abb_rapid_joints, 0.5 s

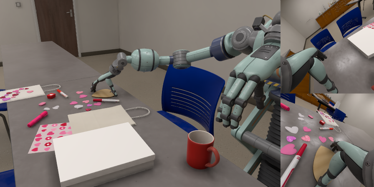R joints 21 64 -5 65 43 -63 34, 503 -738 9, 1 3 -100, 64 -77 -2, 96, tips 19 -21 119, 21 128 109, 4 120 115, -13 129 106. L joints 110 41 -88 112 -106 86 -108, 544 127 277, 0 0 -100, -100 0 0, 96, tips 15 12 123, 21 -106 124, 4 -106 125, -13 -107 122. Torso joints 278. Camera 931 378 480, -47 -80 -37, -86 51 -1
T_ROB_R: MoveAbsJ [21.2,64.2,-5.0,65.0,42.8,-62.7,34.3], vmax, fine, tool0;
T_ROB_R: g_MoveTo 96.0;
T_ROB_R: Set_thumb [19.4,-21.3,119.3];
T_ROB_R: Set_index [21.0,127.6,109.2];
T_ROB_R: Set_middle [3.6,120.2,115.5];
T_ROB_R: Set_ring [-12.7,128.9,106.3];
T_ROB_L: MoveAbsJ [109.8,40.7,-88.1,112.0,-106.4,86.1,-108.3], vmax, fine, tool0;
T_ROB_L: g_MoveTo 96.0;
T_ROB_L: Set_thumb [15.0,12.0,123.1];
T_ROB_L: Set_index [21.1,-105.6,124.2];
T_ROB_L: Set_middle [4.0,-106.2,125.3];
T_ROB_L: Set_ring [-12.6,-106.9,121.5];
Set_torso [278.2];

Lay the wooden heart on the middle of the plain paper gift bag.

T_ROB_R: MoveAbsJ [21.4,64.1,-5.0,64.8,42.8,-62.7,34.1], vmax, fine, tool0;
T_ROB_R: Set_thumb [9.1,22.1,127.1];
T_ROB_R: Set_index [21.0,127.6,109.3];
T_ROB_R: Set_middle [3.4,107.4,120.0];
T_ROB_R: Set_ring [-12.7,128.8,106.0];
T_ROB_L: MoveAbsJ [109.8,40.6,-88.2,111.9,-106.4,86.1,-108.3], vmax, fine, tool0;
